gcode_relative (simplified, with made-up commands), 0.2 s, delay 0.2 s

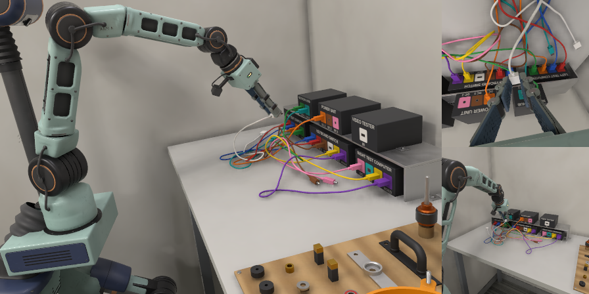R 606 199 148, 53 26 -81, -44 90 0, 19. Base. Camera 464 -976 444, -2 95 -32, 99 -3 -14

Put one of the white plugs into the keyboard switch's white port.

G91 G1 X8.7 Y-35.6 Z-21.2 A-0.3 B0.1 C-4.4 S0.0
